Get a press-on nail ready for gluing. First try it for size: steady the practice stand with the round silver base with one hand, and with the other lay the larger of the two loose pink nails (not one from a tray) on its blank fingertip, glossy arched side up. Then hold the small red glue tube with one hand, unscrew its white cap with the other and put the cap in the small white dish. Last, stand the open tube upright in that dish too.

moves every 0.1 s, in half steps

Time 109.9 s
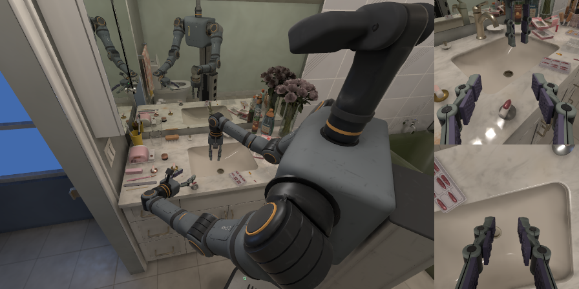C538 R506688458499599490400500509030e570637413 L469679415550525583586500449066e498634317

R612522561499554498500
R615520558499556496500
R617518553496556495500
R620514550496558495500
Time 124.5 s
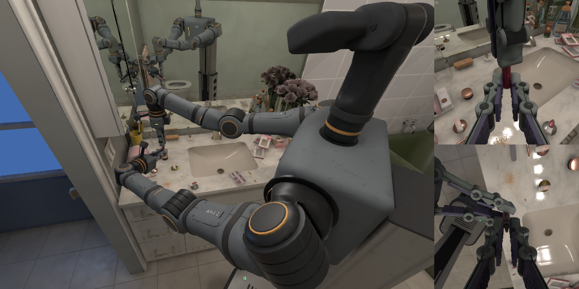C538 R442640428500600500497500600007e518594398 L441653426538526589592500461009e482617325

R506498498500422500500
R506498498500396500500
R506498498500380500500
R506496498500374500500
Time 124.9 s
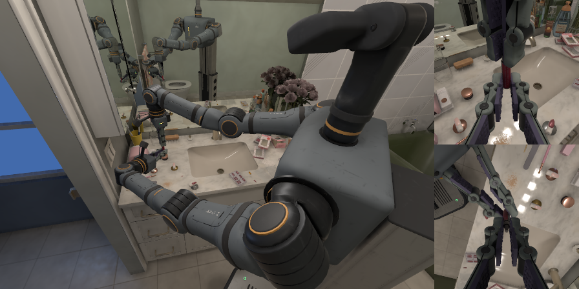C538 R442640428500600500440500580007e518594398 L441653426538526589592500461009e482617325

R506496498500372500500
R506496498500372500500
R506498498500372500500
R504498499500372500500
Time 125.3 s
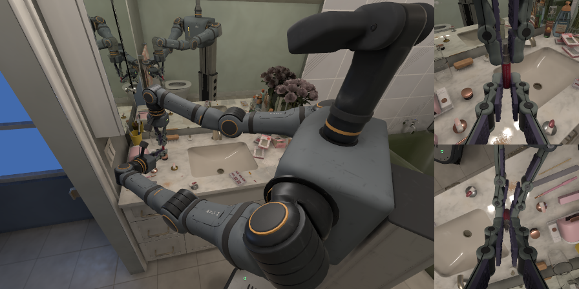C538 R442640428500600500401500515007e518593399 L441653426538526589592500461009e482617325

R504498499500372500500
R504496499501372502500
R506496498501372502500
R505498496501372502500
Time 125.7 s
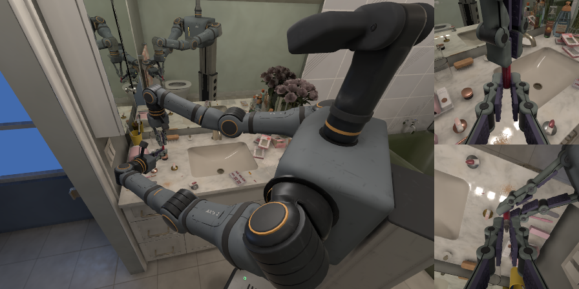C538 R442640428500600500419500441007e518593399 L441653426538526589592499461009e482617325

R505498496500370500500
R505498496500370500500
R505496496500372500500
R505498496501372502500
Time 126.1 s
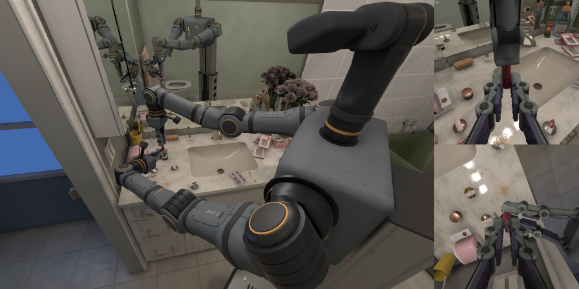C538 R442640428500600500485500401007e518593399 L441653426538526589592500461009e482617324

R505498496501372502500
R505498496501372502500
R505498496500372500500
R505498496500372500500
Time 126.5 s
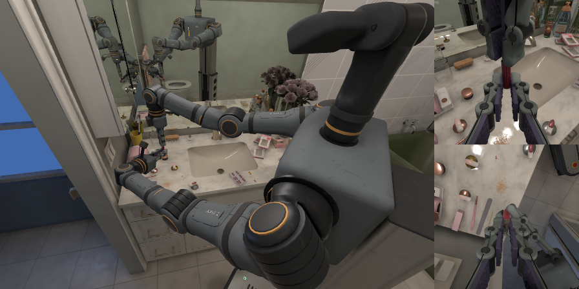C538 R442640428500600500558499419007e518593399 L441653425538526589592500461009e482617324

R505498496500372500500
R505496496501372502500
R506496498501372502500
R508498497501372502500
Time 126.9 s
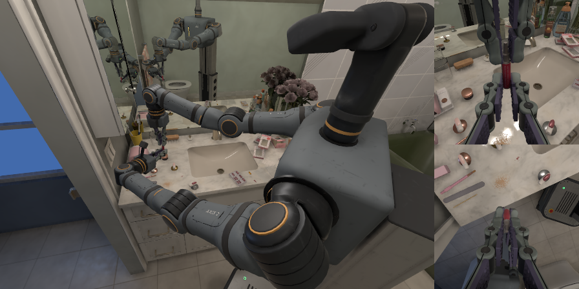C538 R442639428500600500596500474007e518593398 L441653425538526589592500461009e482617324

R508498497500372500500
R508498497500374500500
R506498498500386500500
R506498498500406500500
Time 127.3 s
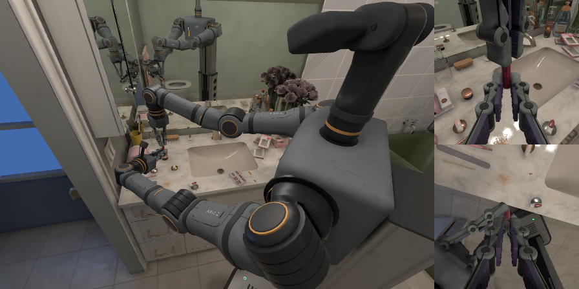C538 R442639428500600500584500554007e518593398 L441653426538526589592500461009e482617325

R506498498501440502500
hold
hold
hold
R505496496
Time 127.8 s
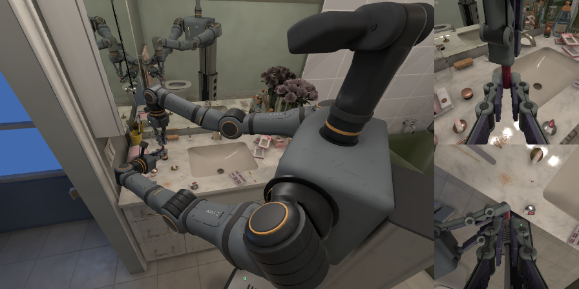C538 R442639428500600500573500569007e518594398 L441653426538526589592500461009e482617325

R505492496
R505484496
R505478496
R506470498
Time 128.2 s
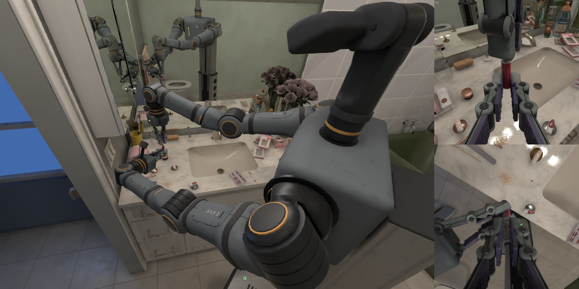C538 R442638428500600500573500569007e518594398 L441653426538526589592500461009e482617325

R506466498
R506468498
R506474498499498498500
hold
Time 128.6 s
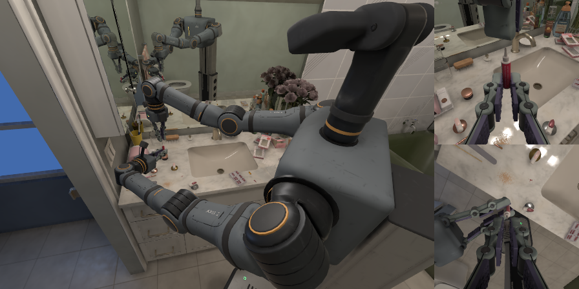C538 R442632428500600500572500569007e518591398 L441653426538526589592500461009e482617325

hold
hold
R509504512500504504500
R510512528499508509500
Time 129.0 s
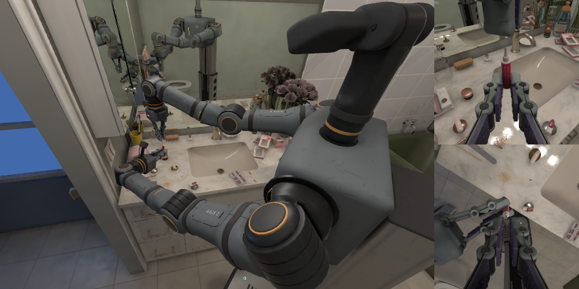C538 R442632428500600500572500569007e518590399 L441653426538526589592500461009e482617325

R515528558499514515500
R519538580499518520500
R528546600502520523500
R534546609503522525500
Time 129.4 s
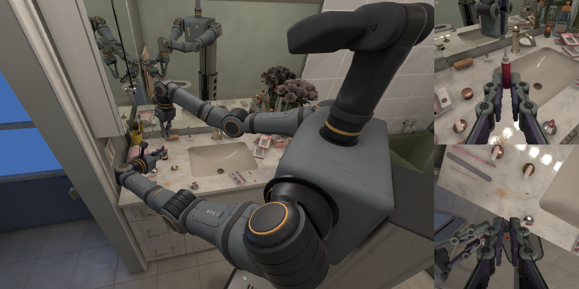C538 R445639443488599500579510560007e522598405 L441653426538526589592500461009e482617325

R541544611507522525500
R545540611509522524500
R551536609511522524500
R556532607512522521500
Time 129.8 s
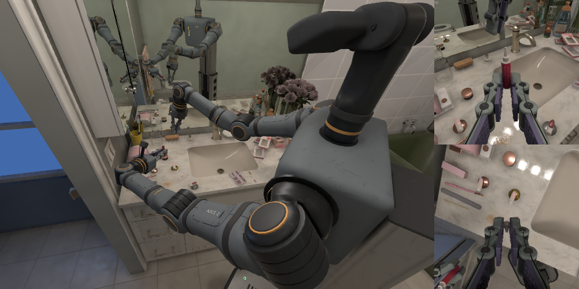C538 R451646461476597505584518551007e531608413 L441653426538526589592500461009e482617324

R561528608514522520500
R566524606516520520500
R570520604518518519500
R576518602521518516500
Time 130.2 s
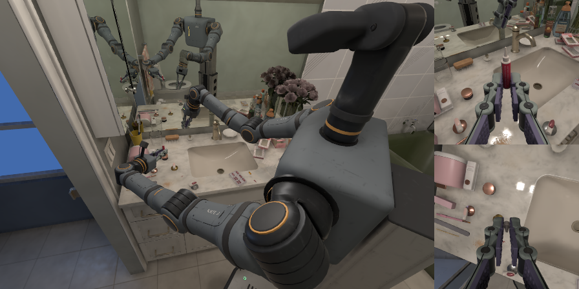C538 R461651480465592517587525542007e543615420 L441653426538526589592500461009e482617325

R579514599522518513500
R581512598524516513500
R584508595525516510500
R588508594526514507500
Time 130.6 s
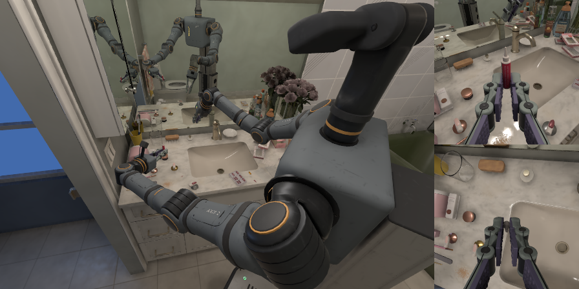C538 R474654499460586532589527537007e555620425 L442653426538526589592500461009e482617325

R589506591525514506500
R591504590527514503500
R592504588526514501500
R596504586527514499500
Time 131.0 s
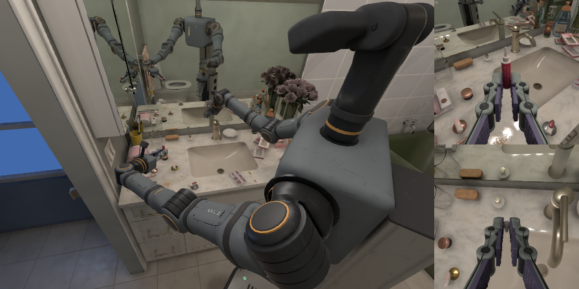C538 R492655518462578550591524533007e567622429 L442653426538526589592500461009e481617325

R597506584526514497500
R599506583526514495500
R601508578525514493500
R604508575524512491500
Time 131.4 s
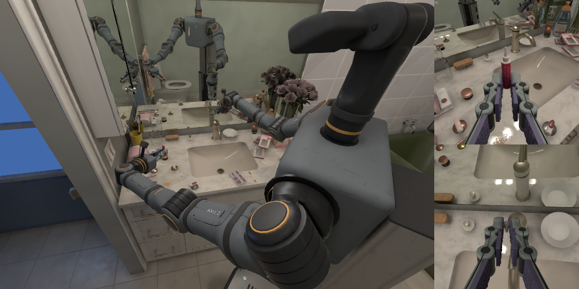C538 R508657534469570564594517528007e576621432 L442653426538526589592500461009e481617325

R607508571526512488500
R608508569525512487500
R607508565523512487500
R600506557520510486500
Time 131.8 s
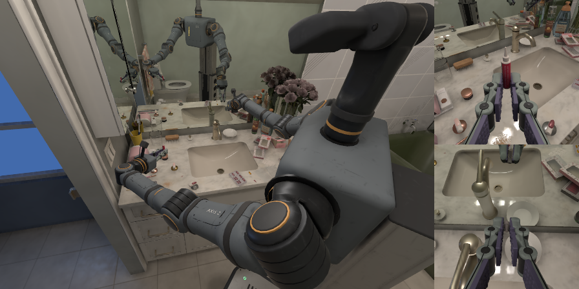C538 R524659546477563574597507524007e582620434 L442653426538526589592500461009e481617324

R582504542517508487500
R559502527512504491500
R532500512507502495500
hold
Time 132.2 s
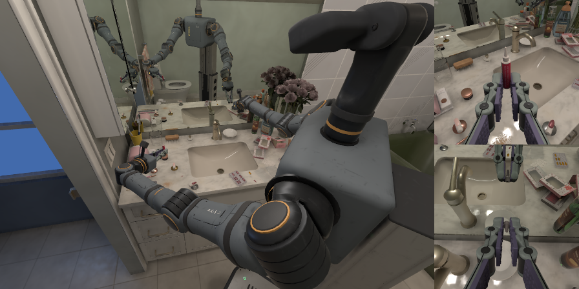C538 R536660553482558580598500522007e585618436 L442653426538526589592500461009e481617324

hold
hold
hold
R502496495
R502498495 L502498495
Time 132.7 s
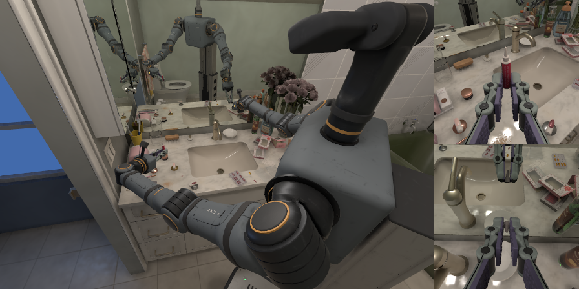C538 R536660553482558580598500521007e585618436 L442653426538526589592500461009e481617325

R502508495e492510501 L502508495e497506503
R500520496e490524502 L502522495e499520503
R500538496e490540502 L502538495e499540503
R500548496e490548502 L503550497e497542503
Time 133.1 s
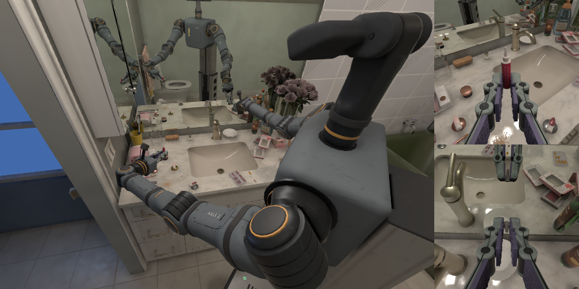C538 R536664553483558580598500521007e585622436 L442657426537526589592500461009e481620324

R500562496e487552500 L503560497e491538505
R500562496e487552500 L503562497e491536505
R502556495e487552500 L502556495e493542505
R502548495e492552501 L502550495e496548501
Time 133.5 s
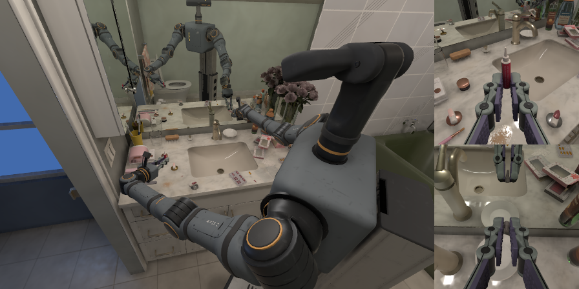C538 R536675553483558580598500521007e584632435 L442668426538526589592500461009e481629325

R502550495e492552501 L504550492e496548501
R502550495e490550502 L504550494e497546503
R500548496e490550502 L504550494e497546503
R500546496e492550501 L502546495e499548503
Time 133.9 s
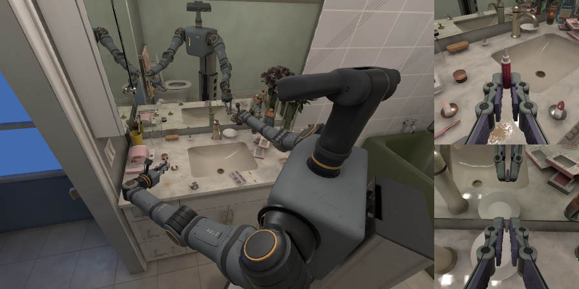C538 R536684553483558580598500521007e585641435 L442677426538526589592500461009e481638325

R500546496e492550501 L502546495e499548503
R500548496e490550502 L502548495e497546503
R500548496e490550502 L502548495e497546503
R501546497e492550501 L502546495e499548503
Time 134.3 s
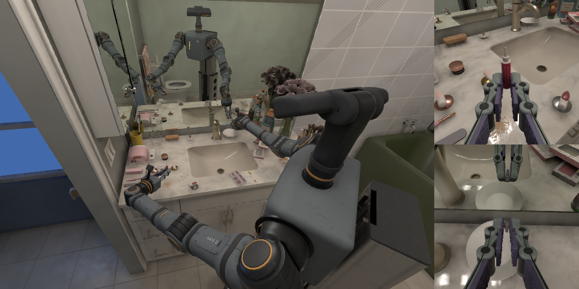C538 R536693553483558580598500521007e584650435 L442686426538526589592500461009e481647325

R501540497e494550502 L503540497e502554499
R503528497e497542503 L503530497e504548499
R502514495 Le503526501
hold
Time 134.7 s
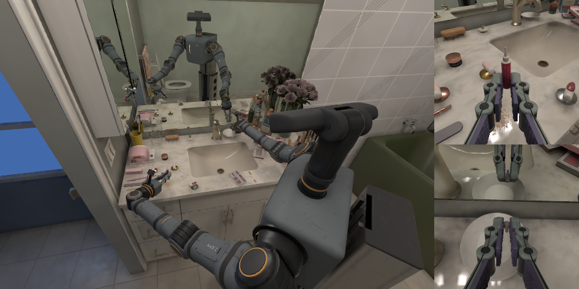C538 R536700553483558580598500521007e585658436 L441693426537526589592500461009e481657325

L504496494
hold
hold
hold
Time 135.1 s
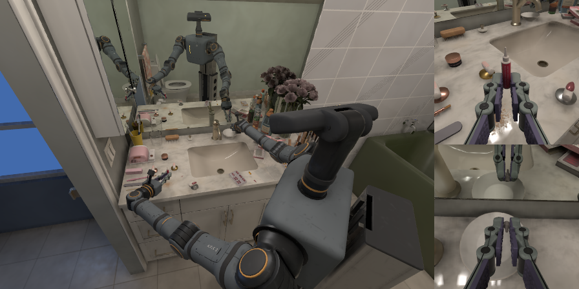C538 R536700553482558580598500521007e585658435 L442693426538526589592500461009e481657325

R499504496
R498514494
R495530493
R495540493
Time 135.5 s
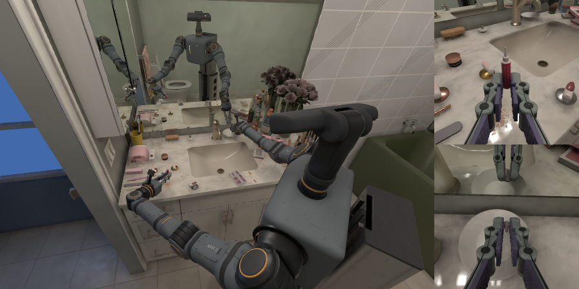C538 R536703552482558580598500521007e584659435 L442693426538526589592500461009e481657325

R495542493
R498534494500502500500
R500522494
R500514496
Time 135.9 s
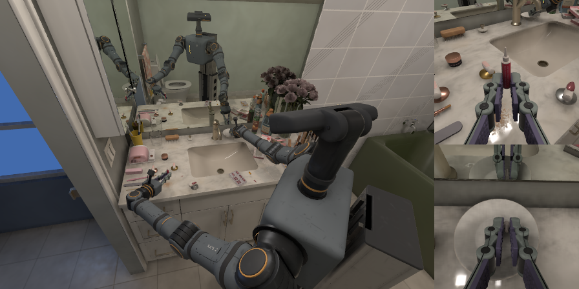C538 R535710552483558580598500521007e580659435 L442693426538526589592500461009e481657325

hold
R500500496500500500509
R500496496
hold
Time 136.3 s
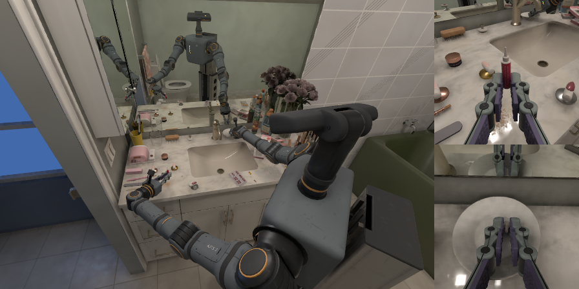C538 R535711552483558580598500521010e579659435 L442693426538526589592500461009e481657325

hold
hold
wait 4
R500494496
R498494494
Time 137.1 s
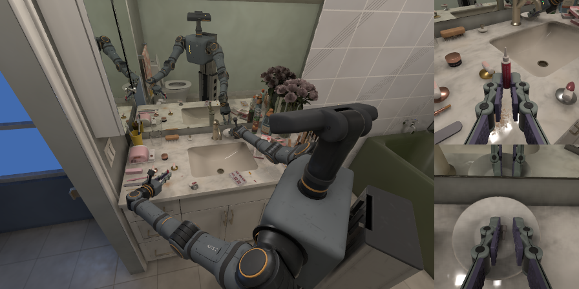C538 R535711552483558580598500521017e579659435 L442693426538526589592500461009e481657325

hold
R498494494
hold
hold
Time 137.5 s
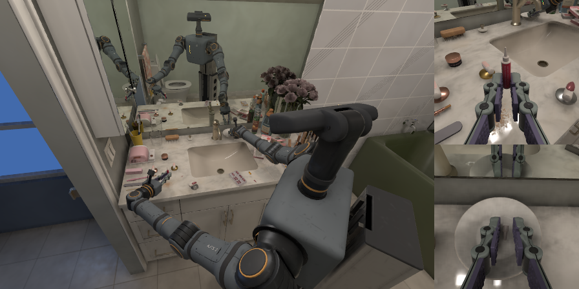C538 R534710552483558580598500521017e579659435 L442693426538526589592500461009e481657325

hold
R502492493
R502486493502500499512
R503472490
R504460488
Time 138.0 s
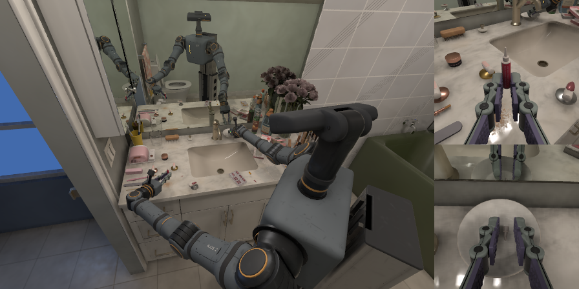C538 R534708551483557580598500521024e581660434 L442693426538526589592500461009e481657325

R505446485
R505440483
R503444486
R502458489
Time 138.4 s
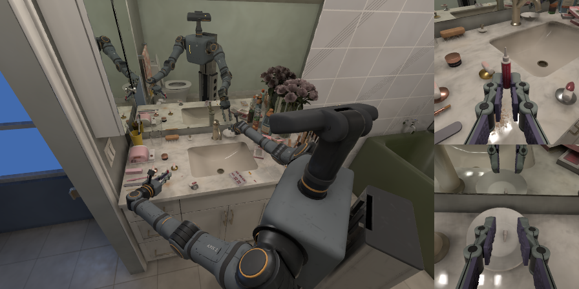C538 R535699549483557580598499521029e588660434 L442693426538526589592500461009e481657325

R502476493
hold
hold
hold
R497486497497506510500
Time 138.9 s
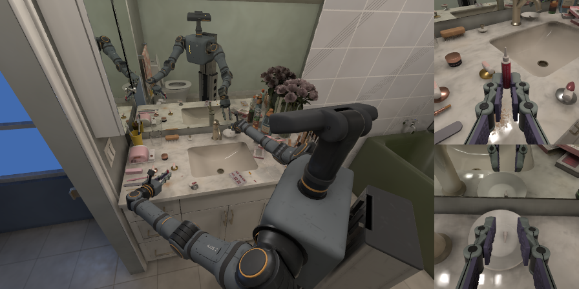C538 R535697549483557580598500521029e589660434 L442693426538526589592500461009e481657325

R490472497493516522500
R480450499485530540500
R472434500477540553500
R466420495472548563500
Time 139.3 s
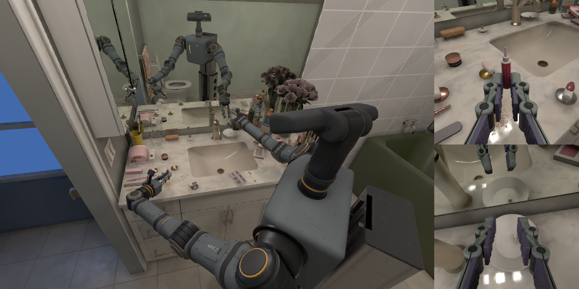C538 R532690549483561578598520506029e586658436 L442693426538526589592500461009e481657325

R465414492470552569500
R463414486468554569500
R461414482466554570500
R461418474463554567500
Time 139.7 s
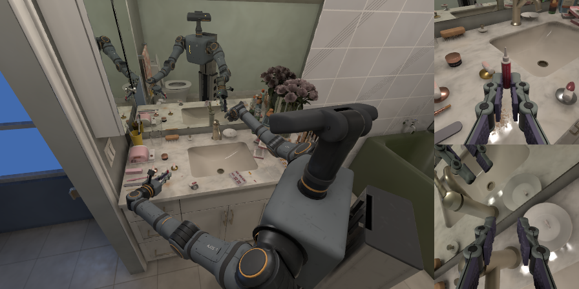C538 R526676548480568570578555469029e581651440 L442693426538526589592500461009e481657325

R459422470462552565500
R457426465461550561500
R456430461460550559500
R456434456457548558500
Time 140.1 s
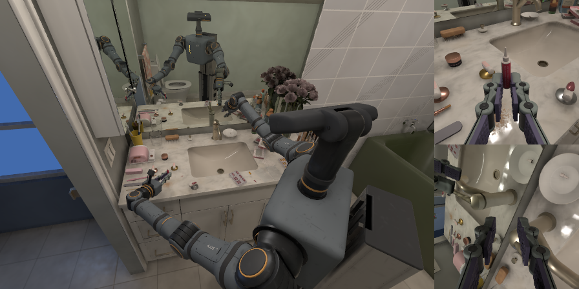C538 R518663542473576560539565435029e575645442 L442693426538526589592500461009e481657325

R455440453455548557500
R454446449453546551500
R452452445452546550500
R449460442449544546500
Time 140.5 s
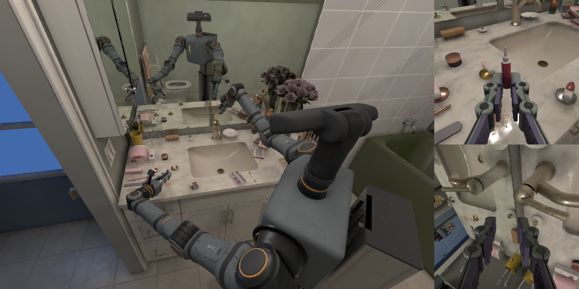C538 R510654534464581546497548413029e570640443 L442693426538526589592500461009e481657325

R448466438448544543500
R444472435444542540500
R441478432443542536500
R440486430441540532500
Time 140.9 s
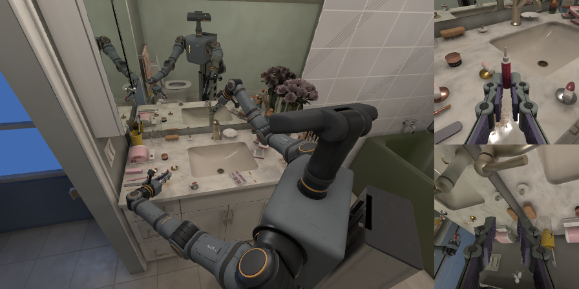C538 R500649523454584529465513407029e566636443 L442693426538526589592500461009e481657325

R440492428440540528500
R438500423438538523500
R437506421437538521500
R434512420436536517500
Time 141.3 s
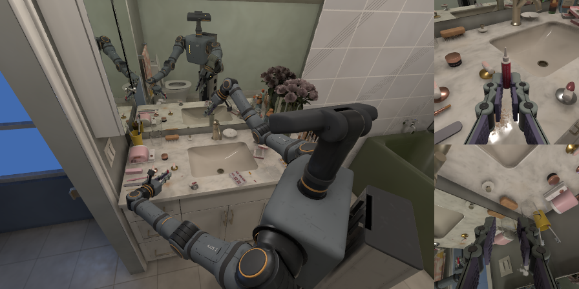C538 R490649510446584510444474421029e560635442 L442693426538526589592500461009e481657325

R435518417435536513500
R435524415433536510500
R436528413434534505500
R437534410432534501500
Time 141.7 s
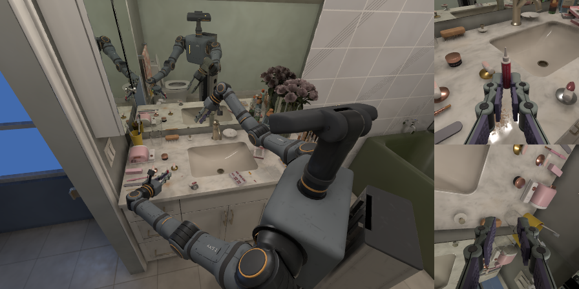C538 R480652498442581492433447447029e555636439 L442693426538526589592500461009e482657325

R438536408433532497500
R442540406431532493500
R444542406433532491500
R445546403431530487500
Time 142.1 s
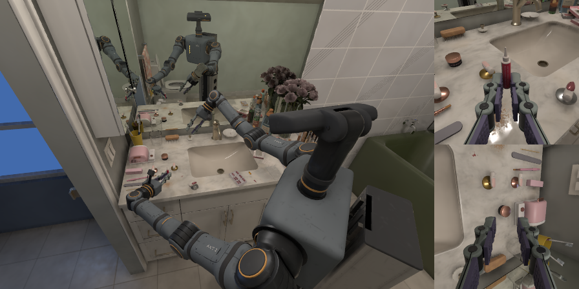C538 R468660480441574469424436492029e550639436 L442693426538526589592500461009e482657325

R446546400432530484500
R450546399431528481500
R454548398432528478500
R458548396431526474500
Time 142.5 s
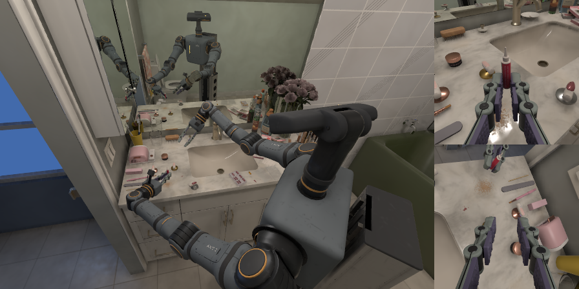C538 R460668465442566452419448526029e546643431 L442693426538526589592500461009e482657325

R460546396432526472500
R462544397436524470500
R467538404440522471500
R477530421452516475500
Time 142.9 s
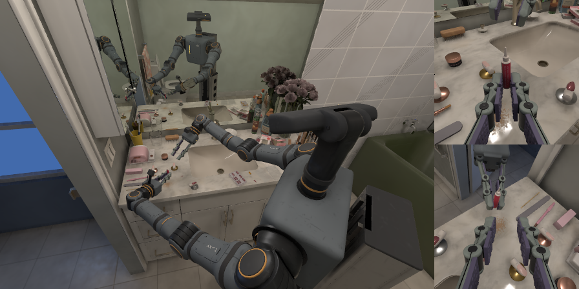C538 R452677445445553435419484556029e542648425 L442693426538526589592500461009e482657325

R486520443465512481500
R495510468481506490500
hold
hold
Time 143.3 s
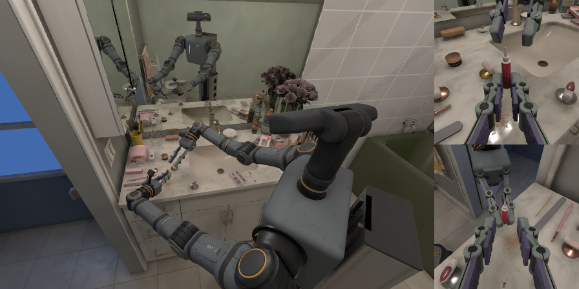C538 R450681438446547430421500561029e541650422 L442693426538526589592500461009e482657325

hold
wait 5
R501500491
R496504482
R487510471
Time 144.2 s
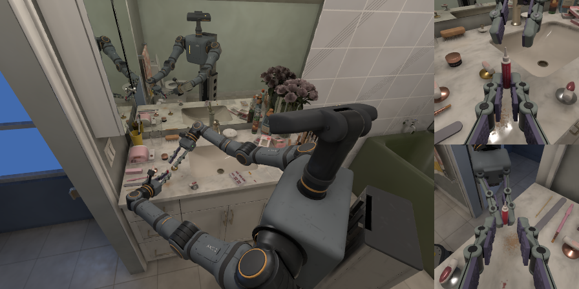C538 R450681438446547430421500561029e541650422 L442693426538526589592500461009e482657325

R481512465
R478514463
R479512467
R487508475
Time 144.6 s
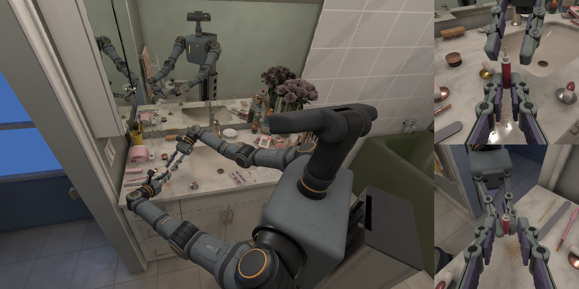C538 R446684432446547430421500561029e539652419 L442693426538526589592500461009e482657325

R491502482
R497500491
R500498494
hold
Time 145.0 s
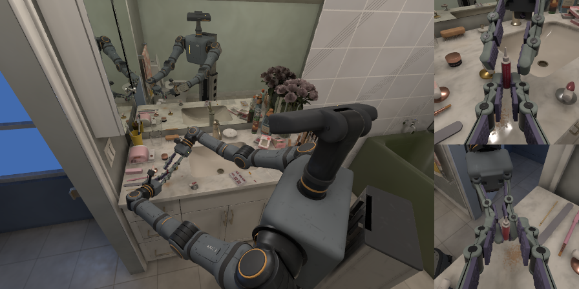C538 R444684430446547430421500561029e538652418 L442693426538526589592500461009e482657325

hold
hold
R503496497500500500479
hold
hold
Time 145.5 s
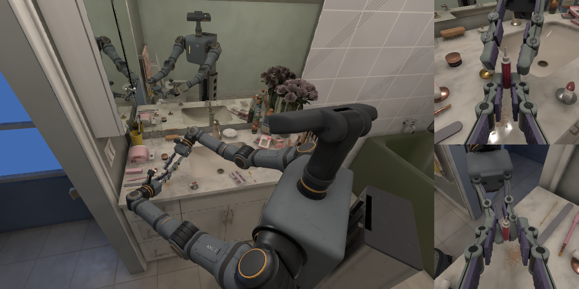C538 R444684430446547430421500561028e538652418 L442693426538526589592500461009e482657325

hold
hold
hold
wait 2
L504496494501500502519
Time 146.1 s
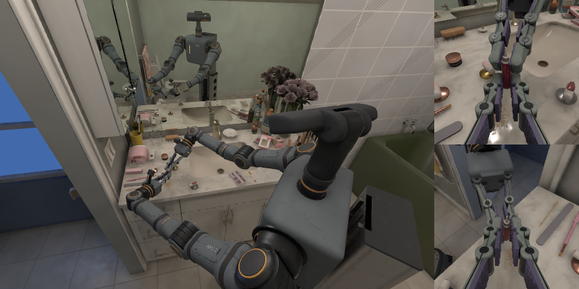C538 R444684430446547430421500561010e538652418 L441693426538526589592500461009e482657325

hold
hold
L503496497
hold
